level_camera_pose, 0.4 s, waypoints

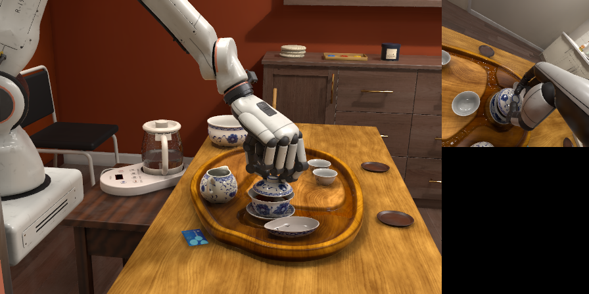R 119 409 1053, 0 100 1, 82 0 -57, 11, tips 24 42 155, 25 85 157, 9 63 93, -14 60 83, -31 58 75. Camera 517, 0 30 95, 100 -1 0
R530602513500600501582500443011t500500500i500500500m500500500r500500500l500500500

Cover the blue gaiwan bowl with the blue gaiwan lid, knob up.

R529604513500600501582500443000t500503499i500497499m500500501r500500501l501499501
